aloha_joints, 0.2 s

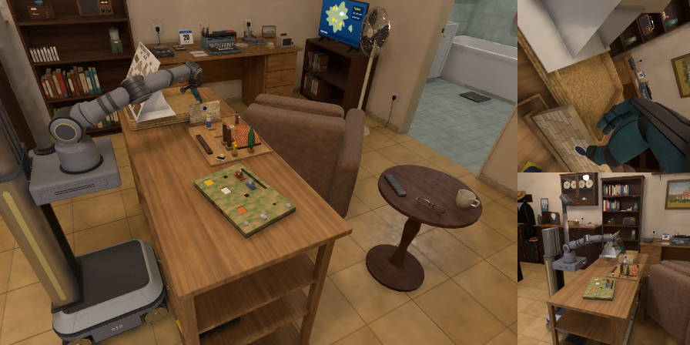R joints 12 64 65 58 -31 49 -67, 611 263 140, 34 0 -94, -1 100 0, 28, tips 13 19 104, 18 60 105, 4 60 105. Torso joints 508. Base. Camera 191 -1170 752, 39 72 -58, 89 -45 4
[0.202, 1.114, 1.131, 1.020, -0.549, 0.859, -1.177, 0.35, 0.013, 0.019, 0.104, 0.018, 0.060, 0.105, 0.004, 0.060, 0.105, 0.508, 0.000, 0.000, 0.000]

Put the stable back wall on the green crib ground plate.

[0.201, 1.142, 1.128, 1.006, -0.552, 0.844, -1.200, 0.35, 0.013, 0.019, 0.104, 0.018, 0.060, 0.105, 0.003, 0.060, 0.105, 0.508, 0.000, 0.000, 0.000]
